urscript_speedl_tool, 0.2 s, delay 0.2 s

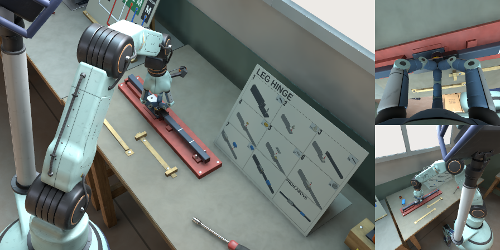R -90 1096 1099, -1 100 -1, -13 -1 -99, 5, tips 0 -11 132, 9 5 132, -9 5 132. Base. Camera 1996, 0 74 68, 100 -1 0

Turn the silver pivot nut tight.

speedl(in_tool([-0.002, -0.004, 0.004, 0.00, 0.00, 0.00]), a=5)
rq_move(233)
set_thumb([0.000, -0.016, 0.000])
set_index([0.016, 0.005, 0.000])
set_middle([-0.015, 0.005, 0.000])
set_base([0.000, 0.000, 0.00])
